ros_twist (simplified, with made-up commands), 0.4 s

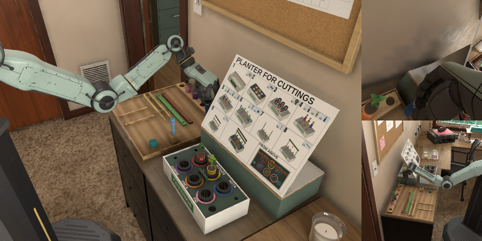R 415 -632 907, -7 -9 -99, -45 -89 11, 23, tips 20 35 148, 31 76 149, 8 77 150, -13 50 69. Base. Camera -651 -656 1604, 79 10 -60, 11 -99 -2

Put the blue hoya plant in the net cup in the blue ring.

twist: {linear: {x: -0.176, y: 0.098, z: 0.083}, angular: {x: 0.03, y: 0.06, z: 0.00}}
gripper: {position: 0.007}
thumb: {thumb_x: 0.000, thumb_y: 0.000, thumb_z: 0.000}
index: {index_x: 0.000, index_y: -0.003, index_z: -0.002}
middle: {middle_x: 0.000, middle_y: 0.000, middle_z: 0.000}
ring: {ring_x: 0.000, ring_y: 0.001, ring_z: -0.002}
cmd_vel: {linear: {x: 0.000, y: 0.000}, angular: {z: 0.000}}
